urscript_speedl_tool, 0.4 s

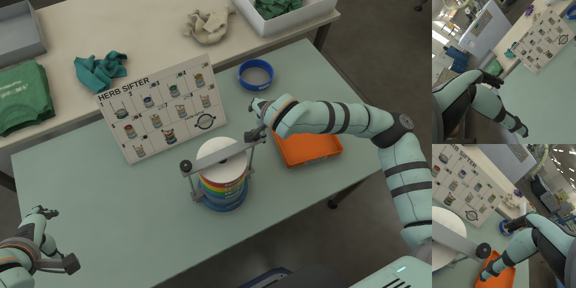R 90 692 422, 0 100 0, -24 0 97, 81, tips 13 -10 103, 18 89 104, 3 90 105. L -316 573 108, 0 100 0, 43 0 -90, 81, tips 13 10 103, 18 -89 104, 3 -89 105. Base. Camera 1062, -3 89 46, 100 3 0

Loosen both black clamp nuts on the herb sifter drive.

speedl(in_tool([0.000, 0.000, 0.000, 0.00, 0.00, 0.00]), a=5) # right
rq_move(0) # right
set_thumb([0.000, 0.000, 0.000]) # right
set_index([0.000, 0.000, 0.000]) # right
set_middle([0.000, 0.000, 0.000]) # right
speedl(in_tool([0.013, -0.021, 0.014, -0.04, 0.02, 0.20]), a=5) # left
rq_move(0) # left
set_thumb([0.000, 0.000, 0.000]) # left
set_index([0.000, 0.000, 0.000]) # left
set_middle([0.000, 0.000, 0.000]) # left
set_base([0.000, 0.000, 0.000])
